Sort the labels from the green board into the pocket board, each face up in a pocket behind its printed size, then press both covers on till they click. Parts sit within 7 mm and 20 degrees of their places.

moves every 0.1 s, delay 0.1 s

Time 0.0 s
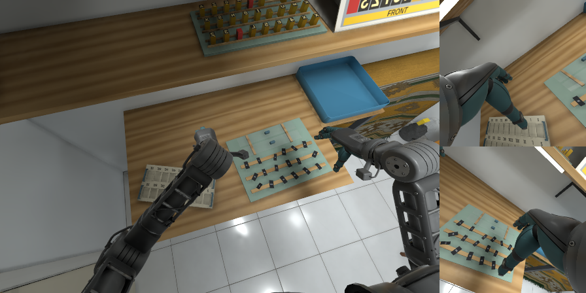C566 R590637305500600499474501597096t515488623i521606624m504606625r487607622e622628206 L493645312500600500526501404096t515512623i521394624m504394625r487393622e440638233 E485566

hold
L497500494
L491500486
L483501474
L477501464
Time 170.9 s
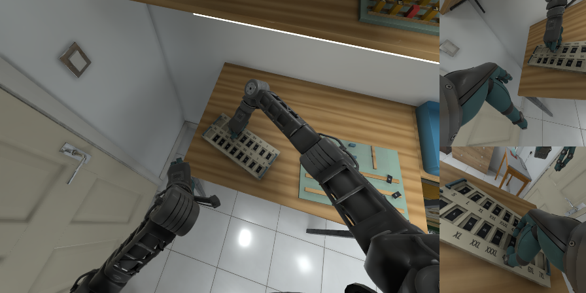C566 R516684345500600499432500427017t517522608i518564609m507545563r490543555e565614290 L469643283500600501526501403096t515512623i521394624m504394625r487393622e414641209 E485566

R500504500500501500500
hold
hold
hold
R500499500t499501499i500496499
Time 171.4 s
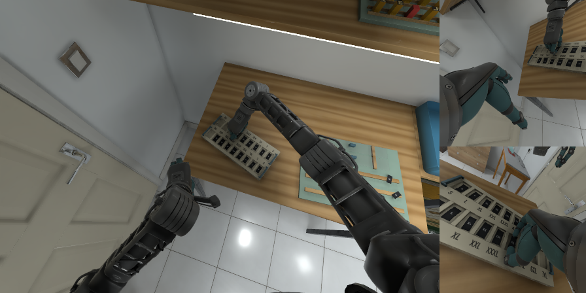C566 R516685345500600499430500428017t517522608i518564609m507545563r490543555e565614289 L469643283500600501526501403096t515512623i521394624m504394625r487393622e414641209 E485566

Rt499500500i500499500
R500498500t500498500i500502500
R500496500t499490503i498516500m500499504r500498504
R500493500t499494499i498514499m500500506r500499505
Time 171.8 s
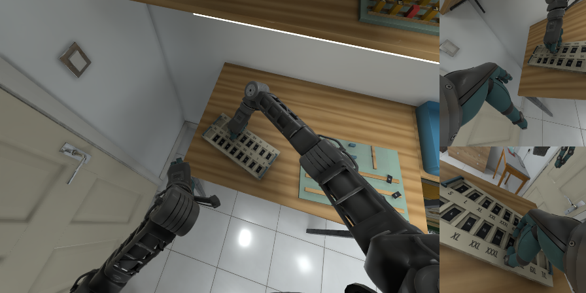C566 R516685345500600500430500428022t516519608i517568609m507545564r490542556e566614289 L469643283500600501526501403096t515512623i521394624m504394625r487393622e414641209 E485566

R501489499500501500500m500500506r500499505
R506484497500506500500t501501498m500500506r500499506
R512480495500513500500m500499505r500499505
R519482490500522500500r500499504
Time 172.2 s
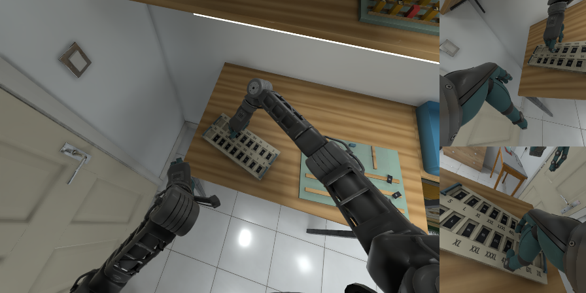C566 R518678344500600500424500435029t516516607i516577608m507544572r490541564e574617286 L469643284500600501526501403096t515512623i521394624m504394625r487393622e414641209 E485566

R525485487500529501500
R529489485499533501500t499500500m499500501r500500501
R531492485499535501500
R531495484500536501500m500500501e552503459
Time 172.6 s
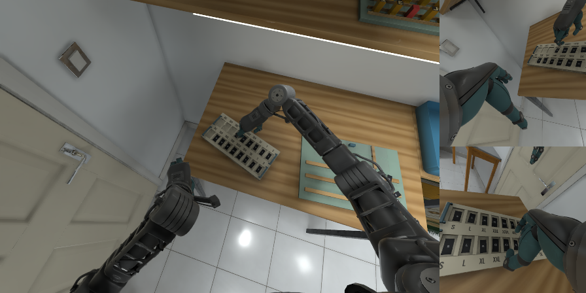C566 R528673339500600500405500470029t516517607i516577608m506544574r490540566e591622276 L469643284500600500526501403096t515512623i521394624m504394625r487393622e414641209 E485566

R532498483500536500500
R532499483500535500500
R532500484500535501500
R534500483500536501500
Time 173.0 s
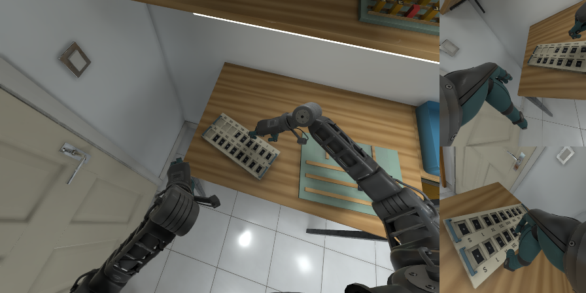C566 R542672332501600500403500523029t516517607i516577608m506544574r490540566e612621257 L469643284500600501526501403096t515512623i521394624m504394625r487393622e414641209 E485566

R536500482499536501500e531486456
R537500481499535501500e525487454
R539501480500535500500e517492451
R542501479500536500500e508499446
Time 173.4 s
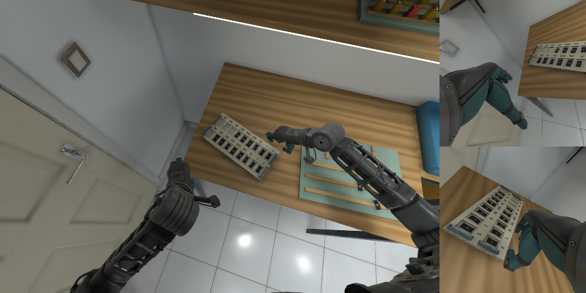C566 R558671325500600500428500569029t516517607i516577608m506544574r490540566e626615238 L469643284500600501526501403096t515512623i521394624m504394625r487393622e414641209 E485566

R545502477499536500500e497507441
R551502475499535500500
R556502473500534500500
R559502472499531500500
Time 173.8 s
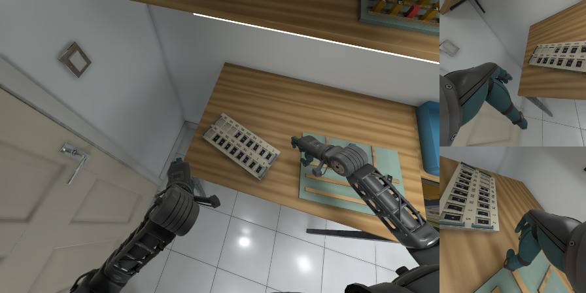C566 R578671315500600501472499596029t516517607i516577608m506544574r490540566e626616214 L469643284500600500526501403096t515512623i521394624m504394625r487393622e414641209 E485566

R559502471499526500500
R558502472499521499500
R558502471499517499500
R558501472499512500500e477501466
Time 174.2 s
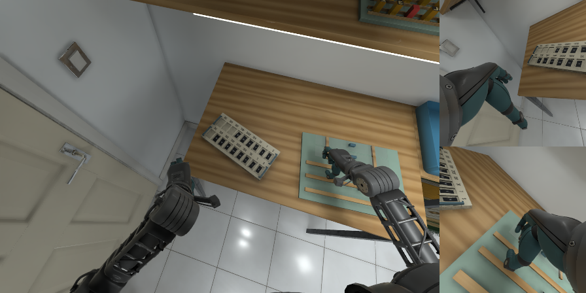C566 R603672303500600501508499600029t516517607i516577608m506544574r490540566e619616191 L469643283500600500526501403096t515512623i521394624m504394625r487393622e414641209 E485566

R558502473500509500500e470509471
R554506474500506500500e473510479
R551509475499504499500e480508487
R542513480e485508494
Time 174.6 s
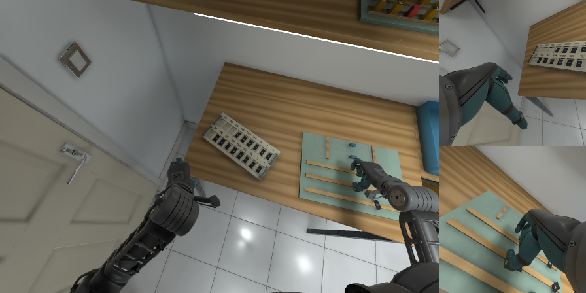C566 R628673291500600500519500598029t516517607i516577608m506544574r490540566e609617179 L469643283500600501526501403096t515512623i521394624m504394625r487393622e414641209 E485566

R530516486500501500500e493504498
R518515492
R509512496
R503507499
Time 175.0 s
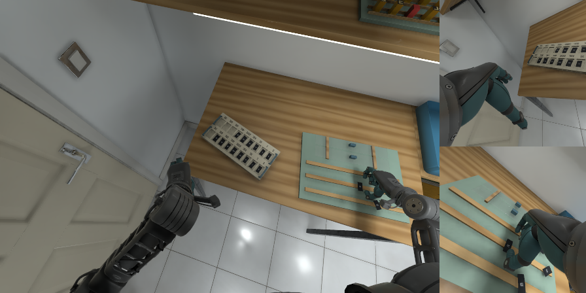C566 R639679285500600500521500598029t516517607i516577608m506544574r490540566e605618177 L469643283500600501526501403096t515512623i521394624m504394625r487393622e414641209 E485566

R500503500
hold
hold
R500506500500501499500
R500513500499502499500
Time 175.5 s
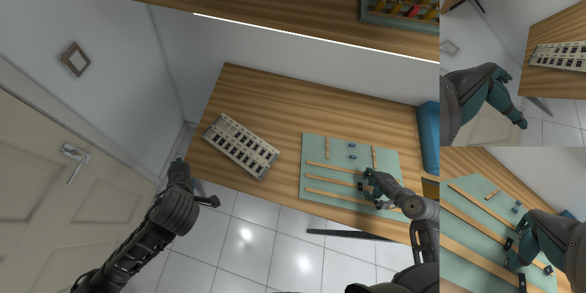C566 R639680285500600500521500598029t516517607i516577608m506544574r490540566e605618178 L469643283500600501526501403096t515512623i521394624m504394625r487393622e414641209 E485566

R499514499
R500511500500501500500
R501506500
R500502500
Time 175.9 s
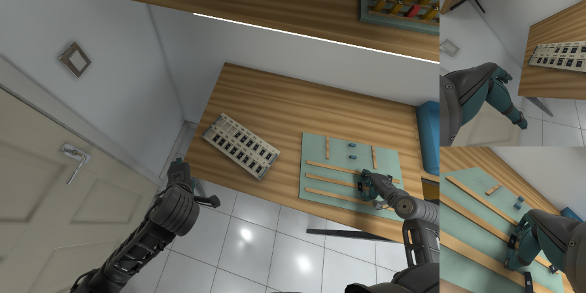C566 R639685284501600499523500597029t516517607i516577608m506544574r490540566e603621179 L469643283500600501526501403096t515512623i521394624m504394625r487393622e414641209 E485566

hold
hold
Rt501505500i501495500
hold
Rt501505500i501495500
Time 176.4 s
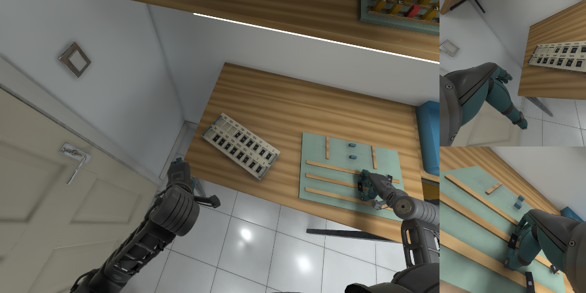C566 R639686284501600500523500597025t516519607i516575608m506544574r490540566e603621179 L469643284500600501526501403096t515512623i521394624m504394625r487393622e414641209 E485566

Ri500495500
Ri500495500
Rt500501499i500495500
Rt500503499i500495500
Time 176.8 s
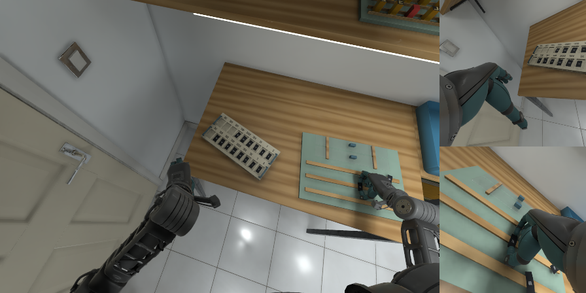C566 R639686284501600499523500597019t517522607i517569608m506544574r490540566e603621179 L469643284500600501526501403096t515512623i521394624m504394625r487393622e414641209 E485566

Rt500501499i500498499m500500499
Rt500504499i501496498m500500497r500500497
hold
Rt500505499i501494498m500500497r500500497
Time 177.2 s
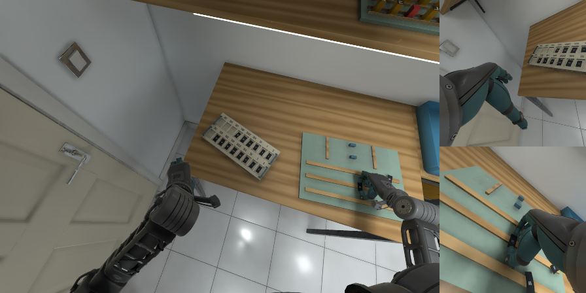C566 R639686284501600499523500597019t517522607i517569608m506544573r490541564e603621179 L469643283500600501526501403096t515512623i521394624m504394625r487393622e414641209 E485566

Rt500505498m500500497r500500497
Rm500500497
Rm500500497r500500497
hold
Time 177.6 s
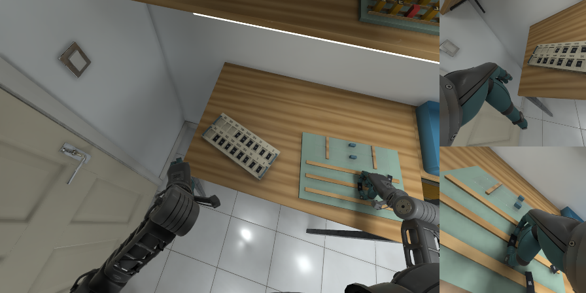C566 R639686284501600499523500597019t517523607i517569608m506544569r490541561e603621179 L469643283500600501526501403096t515512623i521394624m504394625r487393622e414641209 E485566

R500497500m500500497r500501497
R500492500
R500484500m500500497r500501498
R500475500
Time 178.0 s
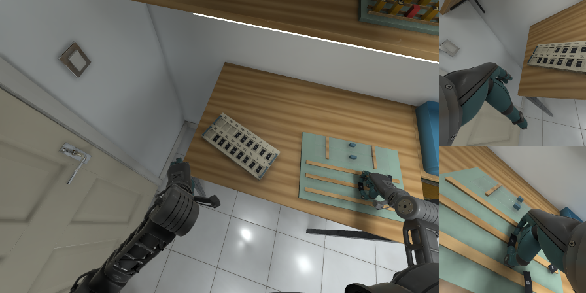C566 R639683284501600499523500597018t517523607i517569608m506544566r490541558e603620178 L469643283500600501526501403096t515512623i521394624m504394625r487393622e414641209 E485566

R500474500m500501498r500501499
R500479500e501498498
R500486500e497503500
Re497503501
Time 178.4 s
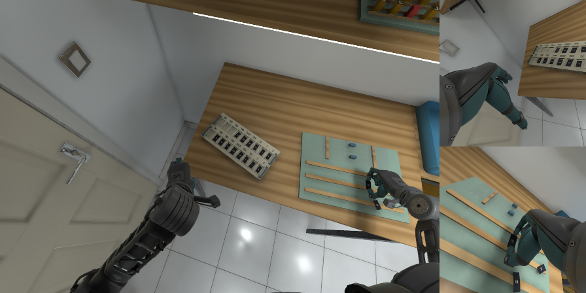C566 R639673284501600500523500597019t517523607i517569608m506545563r490542556e605618177 L469643283500600501526501403096t515512623i521394624m504394625r487393622e414641209 E485566

hold
hold
hold
B500500504
R500500500 B500500516
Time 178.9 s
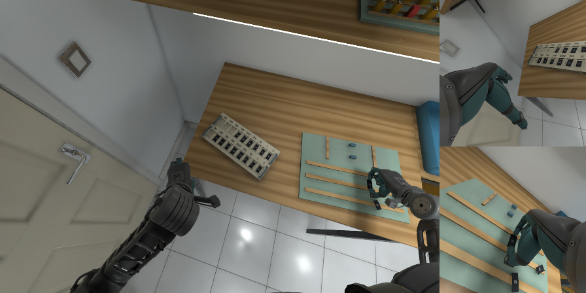C566 R639673284501600500523500597019t517523607i517569608m506545563r490543556e604619177 L469643283500600501526501404096t515512623i521394624m504394625r487393622e414641209 E485566

B500500532
B500500548
B500500559
B500500566
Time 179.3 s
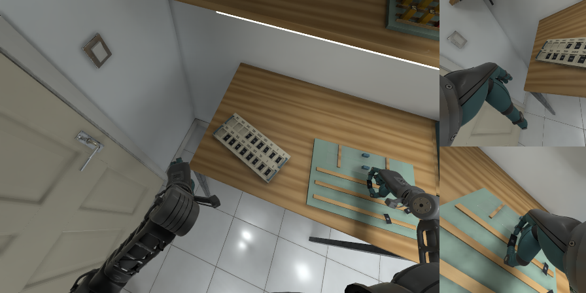C566 R638673285501600500521500598019t517523607i517569608m506545563r490543556e604619174 L467644280500600501528501404096t515512623i521394624m504394625r487393622e414641206 E485566

B500500568
B500500565
B500500557
B500500545
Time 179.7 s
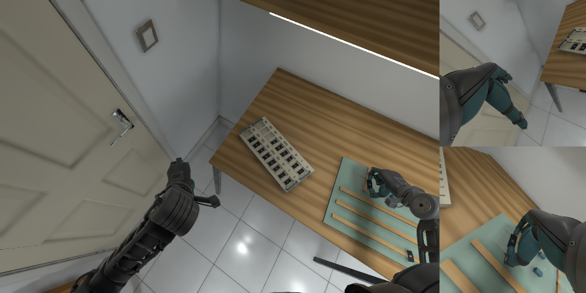C566 R643674289501600499520500598019t517523607i517569608m506545563r490543556e611620178 L473645283500600501529501404096t515512623i521394624m504394625r487393622e421642208 E485566

B500500529
B500500512
hold
hold
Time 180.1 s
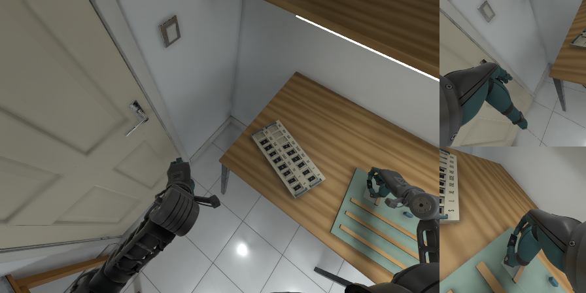C566 R647672286501600499523500597019t517523607i517569608m506545563r490543556e611618178 L476643285500600501526501403096t515512623i521394624m504394625r487393622e422640210 E485566

hold
hold
E498500
E481500
E451499
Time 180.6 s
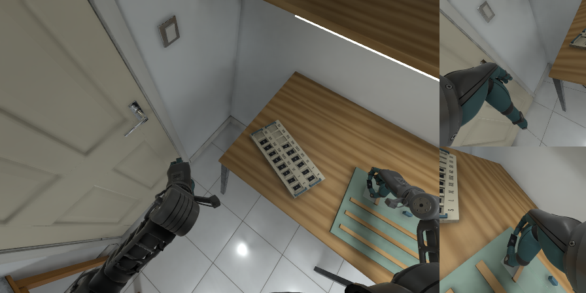C566 R647672286501600499523500597019t517523607i517569608m506545563r490543556e611618178 L476643285500600501526501403096t515512623i521394624m504394625r487393622e422640210 E485566

E420499
E402498
E405499
E430499
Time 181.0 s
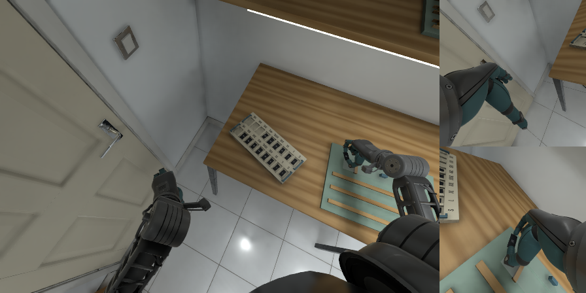C566 R628675314501600500501500600019t517523607i517569608m506545563r490543556e616621201 L461645276500600500547501412096t515512623i521394624m504394625r487393622e425643191 E469566

hold
hold
hold
hold
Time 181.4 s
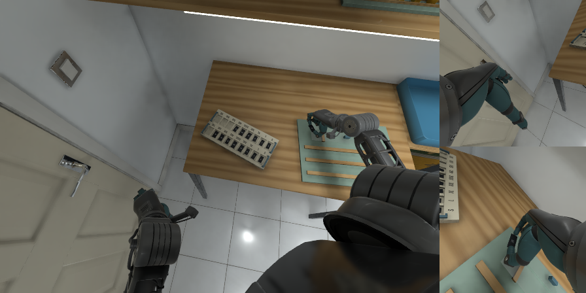C565 R603673351501600500472500596019t517523607i517569608m506545563r490543556e625619240 L455644266499600500570501429096t515512623i521394624m504394625r487393622e444641175 E455566

Rt499504499i501493497m500500499r500501499
hold
hold
R494499500500498500500
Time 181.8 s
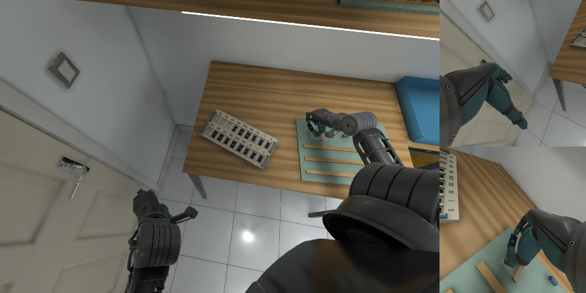C565 R602673352501600500471500596019t517523607i517569608m506545563r490543556e625619241 L455644266499600500571501430096t515512623i521394624m504394625r487393622e445641174 E455566

R486498500500495500500
R474497501500490500500
R462498501500485500500
R451498501500481500500
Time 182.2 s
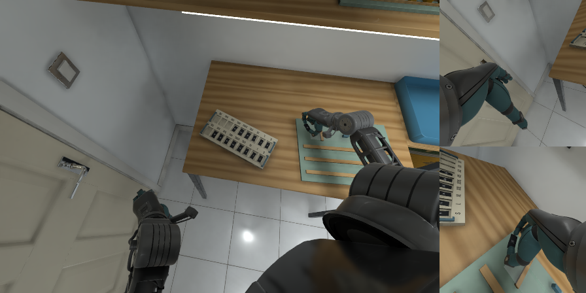C565 R594672352501600500461500592019t516522608i517569608m507545562r490544555e626619245 L455644266499600500571501430096t515512623i521394624m504394625r487393622e445641174 E455566

R442499501500477500500
R437499502500474500500
R436499502500472501500
R437499501500470501500
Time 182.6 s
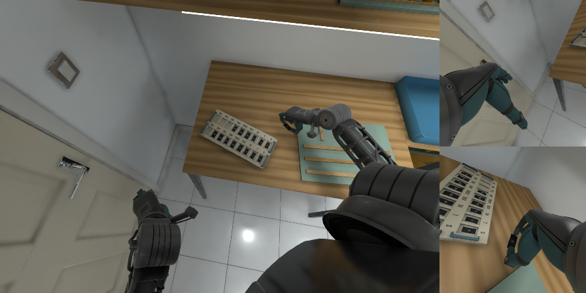C565 R572672353501600500436501577019t516522608i517569608m507545562r490544555e628619255 L455644266499600500571501430096t515512623i521394624m504394625r487393622e445641174 E455566

R438500501500468500500
R439500502500467500500
R440500502500466501500
R443500501499465501500e475498560
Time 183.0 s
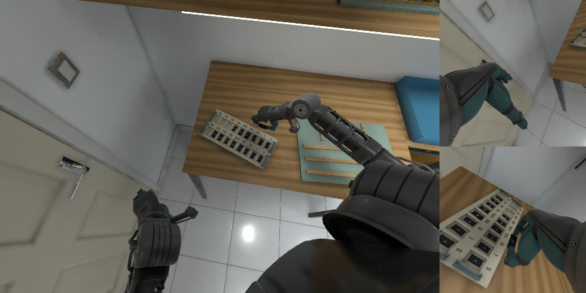C565 R545672354501600501408501539019t516522608i517569608m507545562r490544555e626618279 L455644266499600500571501430096t515512623i521394624m504394625r487393622e445641174 E455566

R446500501500465500500e467500556
R448499502500465500500e460503550
R451499502500465500500e452507543
R452500502500465501500
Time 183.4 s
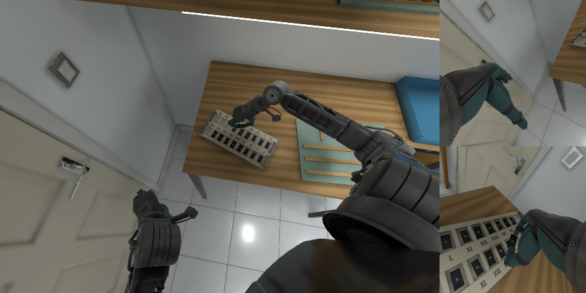C565 R521672354501600501401501488019t516522608i517569608m507545562r490544555e613618303 L455644266499600500571501430096t515512623i521394624m504394625r487393622e445641174 E455566

R452501502500465501500
R454504502500466500500
R456507502500467500500
R462510501500471500500
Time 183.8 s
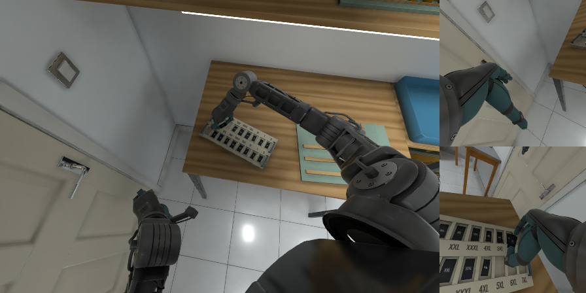C565 R501674355500600500420500440019t516522608i517569608m507545562r490544555e587622317 L455644266499600500571501430096t515512623i521394624m504394625r487393622e445641174 E455566

R470513501501477500500
R480515501501484500500
R489514501500492500500
R496509501500497500500
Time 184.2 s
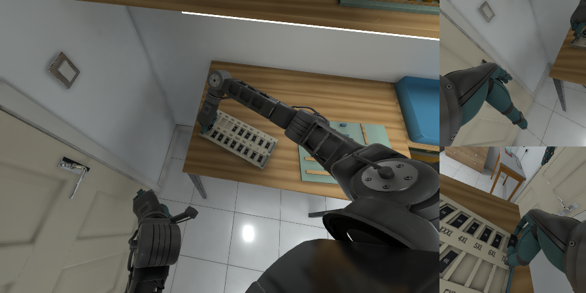C565 R488680355500600500447500415019t516522608i517569608m507545562r490544555e563621322 L455644266499600500571501430096t515512623i521394624m504394625r487393622e445641174 E455566

R500504500t501505498
hold
hold
R500501500
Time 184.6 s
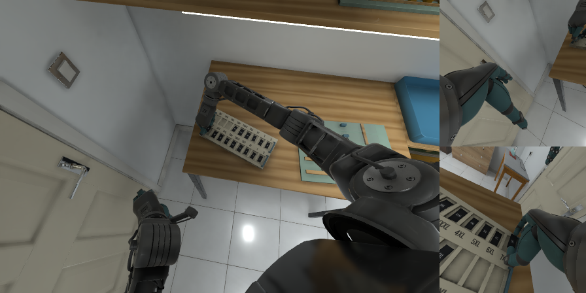C565 R487682355500600500448500414019t517522608i517569608m507545562r490544555e563621322 L455644266499600500571501430096t515512623i521394624m504394625r487393622e445641174 E455566

R499505500
R498509501
R498509501
R499508501
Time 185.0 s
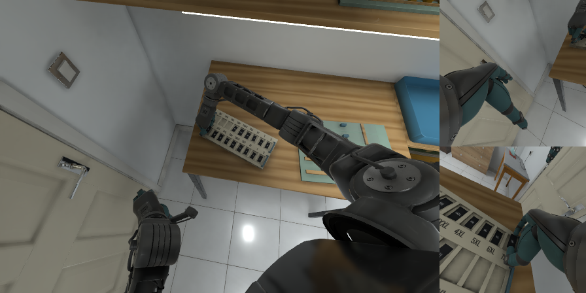C565 R487684355500600500448500414019t517522608i517569608m507545562r490544555e562621321 L455644266499600500571501430096t515512623i521394624m504394625r487393622e445641174 E455566

hold
hold
R500500500
hold
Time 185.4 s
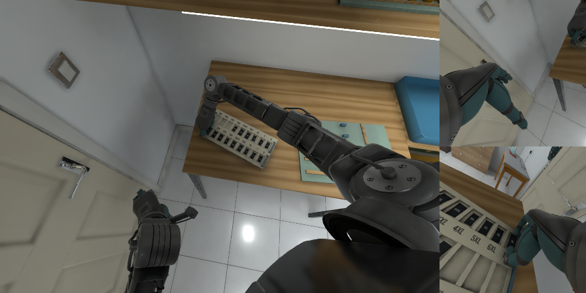C565 R487686355500600500448500414019t517522608i517569608m507545562r490544555e561621321 L455644266499600500571501430096t515512623i521394624m504394625r487393622e445641174 E455566

Rt500504498i501495498
R500499500t500501499i500498499
R500498500t500499500i500501500
R500498500t500496500i500503500
R500497500t499494500i499506500
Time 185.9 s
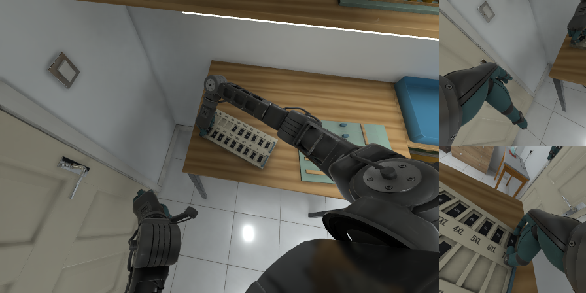C565 R487685355500600500448500414021t517521607i517570608m507545562r490544555e561621321 L455644266499600500571501430096t515512623i521394624m504394625r487393622e445641174 E455566

R500493500i499508500m500499505r500498504
R501489500500501500500m500499506r500497506
R507484499500506500500m500501507r500498507
R514480496499513500500m500500506r500499506
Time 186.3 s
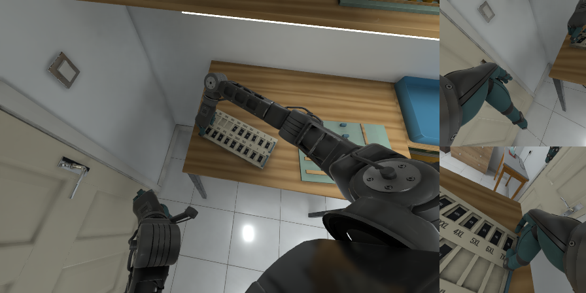C565 R487680355500600500445500416029t517516607i516577608m507544568r490541561e564621321 L454644266499600500571501430096t515512623i521394624m504394625r487393622e445641174 E455566

R523481494499522500500m500500505r500500504
R529484493500529501500t499500499m500499504r500500503
R534489492500534501500
R536493491499536500500i500499500
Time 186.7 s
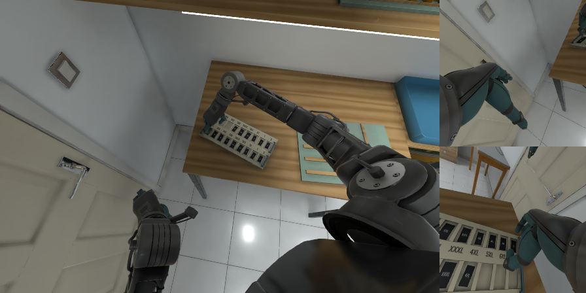C565 R499674353500600500417500445029t516517607i516578608m506544574r490541566e588622316 L455644266500600500571501430096t515512623i521394624m504394625r487393622e445642174 E455566

R536496491499536500500
R537498491499536501500
R537500490499536501500e551490464
R537501490499536500500e542495458
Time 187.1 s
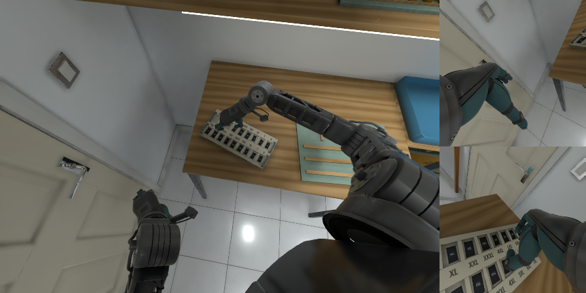C565 R513672350500600500401500489028t516517607i516577608m506543574r490541566e608619307 L455644266500600500571501430096t515512623i521394624m504394625r487393622e445642174 E455566

R538501490499536500500e535499452
R539501490500536500500e527504445
R540501490500536500500e517510439
R541501490499536500500e508513435
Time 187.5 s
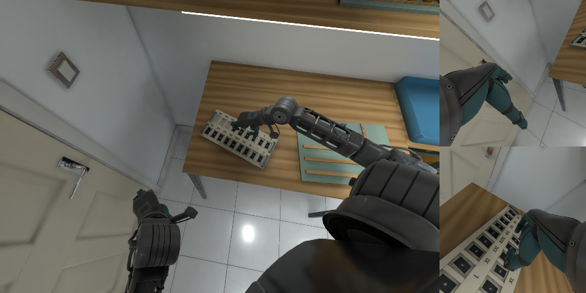C565 R530672346499600501409499541028t516517607i516577608m506543574r490541566e623618287 L455644266500600500571500430096t515512623i521394624m504394625r487393622e445641174 E455566

R542501491499536500500
R544501491500537499500
R545502489499537499500
R546502488499536500500
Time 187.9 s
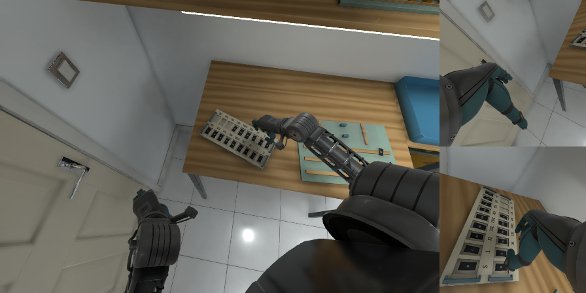C565 R548672342499600501443499582028t516517607i516577608m506543574r490541566e624623258 L455644266500600500571501430096t515512623i521394624m504394625r487393622e445641174 E455566

R548502488499536500500e483501447
R551502488499536499500e495490460
R555502488499536499500e497487465
R558502487499536500500e486494464
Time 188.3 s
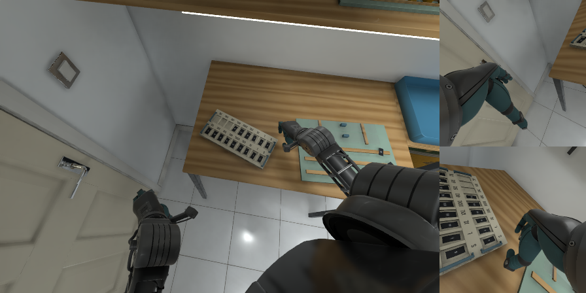C565 R570672337500600500493500600028t516517607i516577608m506543574r490541566e619623236 L455644266499600500571501430096t515512623i521394624m504394625r487393622e445641174 E455566

R560502486500535500500e479499464
R561502485500532500500
R563502485499529500500e494490480
R563502486499526500500e507484487
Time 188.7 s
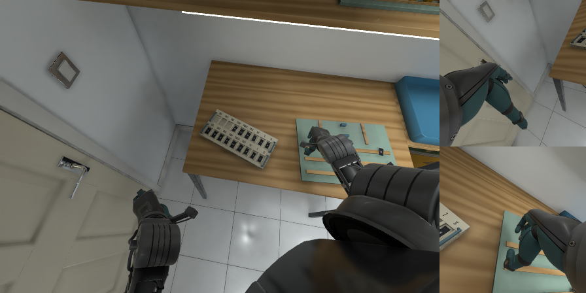C565 R597672331500600501542499591028t516517607i516577608m506543574r490541566e612621221 L455644266499600500571501430096t515512623i521394624m504394625r487393622e445641174 E455566

R564501487500523500500e510482490
R563501486500520500500e510482491
R562501485499517500500e510482493
R563501486499514499500e508485494
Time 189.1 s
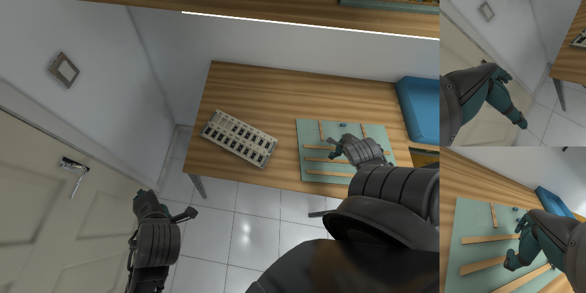C565 R627672324499600500571500570028t516517607i516577608m506543574r490541566e617611215 L455644266499600500571501430096t515512623i521394624m504394625r487393622e445641174 E455566

R563500486500511499500
R563500486500509500500e503493497
R564501486500508500500e503495499
R563501486500506499500e499503502
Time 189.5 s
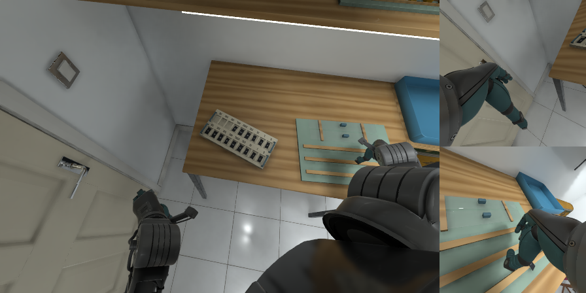C565 R655672318499600500581501559028t516517607i516577608m506543574r490541566e619607214 L455644266499600500571501430096t515512623i521394624m504394625r487393622e445641174 E455566

R561503487500505499500e493515506
R556508488500504499500e488527512
R545513490e489526514
R533517492500501499500
